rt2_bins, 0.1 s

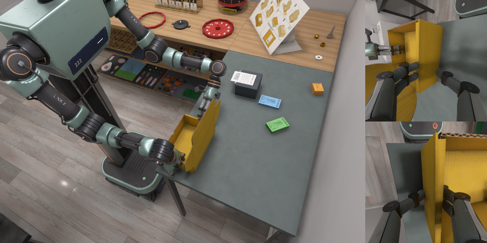R 518 -159 845, 1 24 -97, 4 97 24, 4, tips 0 -8 142, 12 13 144, -12 13 145. L 541 91 888, -4 -75 -66, 4 66 -75, 33, tips 0 28 145, 12 -22 146, -12 -23 146. Base. Camera 811 -501 1764, -33 49 -81, 90 41 -11

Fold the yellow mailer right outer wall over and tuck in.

0 135 130 128 128 128 128 255 128 126 130 128 130 129 128 130 130 135 130 128 128 128 128 190 128 128 128 128 127 128 128 126 128 128 128 128
